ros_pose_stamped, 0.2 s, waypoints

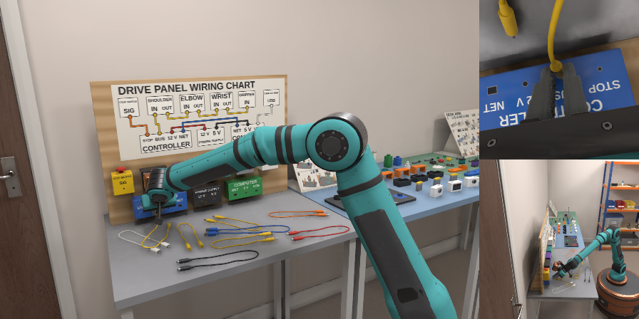R 724 637 59, 72 15 -68, -21 98 0, 10. Camera -416 562 517, 95 -20 -24, -22 -98 -4
pose: {position: {x: 0.7238, y: 0.6366, z: 0.0587}, orientation: {x: -0.095, y: 0.911, z: 0.041, w: 0.400}}
gripper: {position: 0.0104}

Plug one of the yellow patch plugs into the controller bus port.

pose: {position: {x: 0.7270, y: 0.6380, z: 0.0593}, orientation: {x: -0.092, y: 0.910, z: 0.042, w: 0.403}}
gripper: {position: 0.0000}
